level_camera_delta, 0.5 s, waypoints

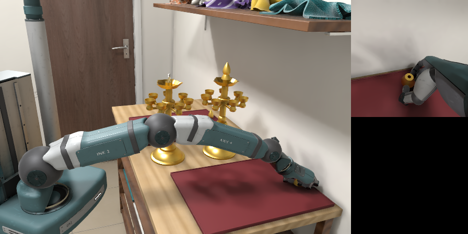R 457 612 858, 20 87 46, 92 0 -40, 19, tips 18 22 107, 17 69 108, 6 44 69. Base. Camera 619, 1 39 92, 100 -3 0

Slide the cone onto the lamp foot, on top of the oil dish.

R473458510500498500485t499502499i500495498m500500496 B500500500
